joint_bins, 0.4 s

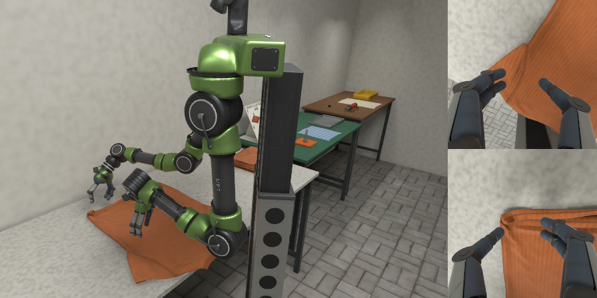R joints 15 16 77 47 -71 99, 639 -279 882, 22 6 -97, -55 -81 -18, 59, tips 0 -39 145, 12 38 147, -12 38 147. L joints -26 -13 124 35 -93 108, 353 28 947, 14 0 -99, -21 -98 -3, 54, tips 0 36 146, 12 -35 147, -12 -35 147. Torso joints 715. Base. Camera 36 1041 1670, 2 -93 -36, -100 -4 3

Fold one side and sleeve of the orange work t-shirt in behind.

117 134 122 118 135 141 120 128 128 128 128 128 128 128 128 128 128 128 128 128 128 128 110 128 128 128 128 128 128 128 128 128 128 128 128 128
